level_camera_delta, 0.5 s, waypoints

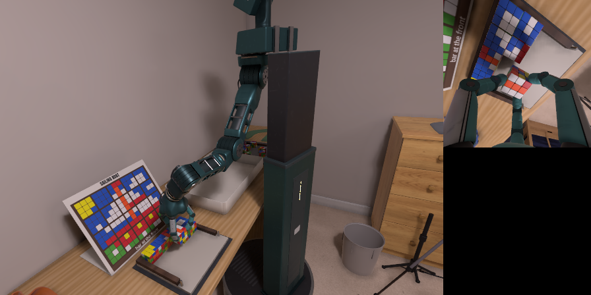R -190 556 613, 0 100 0, 88 0 -48, 44, tips 0 -29 152, 27 16 152, -26 15 152. Base. Camera 1443, -3 38 93, 100 7 0

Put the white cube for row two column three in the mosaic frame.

R500522503500501501485t500512496i483492494m517493493 B500500500
